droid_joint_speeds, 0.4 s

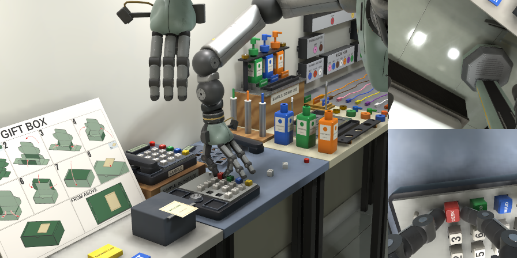R joints 79 36 -109 90 -66 -3 -8, 487 -198 53, -11 5 -99, -88 46 12, 15, tips 0 -17 146, 23 92 138, 0 16 147, -23 93 136. L joints -18 138 21 102 -74 43 -145, 479 411 471, 0 0 -100, 0 -100 0, 126, tips 0 76 145, 23 -74 147, 0 -74 147, -23 -74 147. Torso joints 820. Base. Camera 262 1490 743, 16 -94 -31, -99 -16 -3

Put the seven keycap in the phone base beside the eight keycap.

[0.09, 0.38, -0.04, 0.47, -0.05, -0.08, -0.22, 0.81, 0.000, -0.011, 0.000, 0.000, 0.010, -0.008, 0.000, 0.011, -0.001, 0.000, 0.013, -0.011, 0.01, 0.00, 0.00, 0.01, 0.00, 0.00, 0.01, 0.00, 0.000, 0.000, 0.000, 0.000, 0.000, 0.000, 0.000, 0.000, 0.000, 0.000, 0.000, 0.000, 0.000, 0.000, 0.000, 0.000]
